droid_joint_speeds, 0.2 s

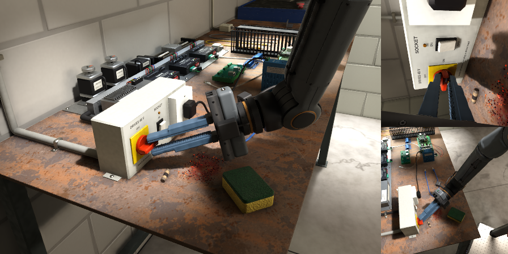R joints 6 28 131 -83 -71 122, 592 204 60, 33 91 -25, -25 -17 -95, 16. Torso joints 492. Camera 49 356 395, 81 -34 -47, -40 -92 -3

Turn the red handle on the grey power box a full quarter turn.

[0.00, 0.01, -0.01, 0.00, 0.00, 0.00, 0.78, 0.000]
